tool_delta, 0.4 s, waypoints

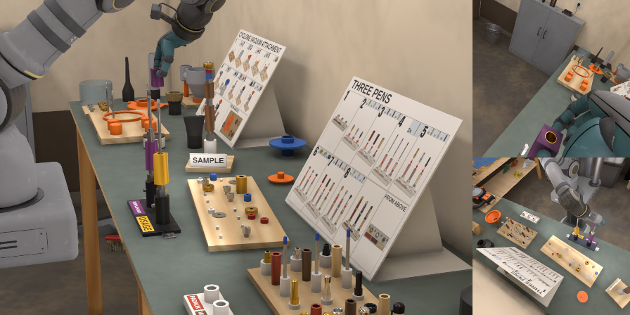R -159 279 1552, -33 94 -10, -28 0 96, 9, tips 14 23 91, 15 53 92, 5 37 56. Base. Camera 1339, 0 28 96, 100 1 0

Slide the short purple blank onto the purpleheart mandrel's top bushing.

R514506508498502499496t501502499i501497499m500500500
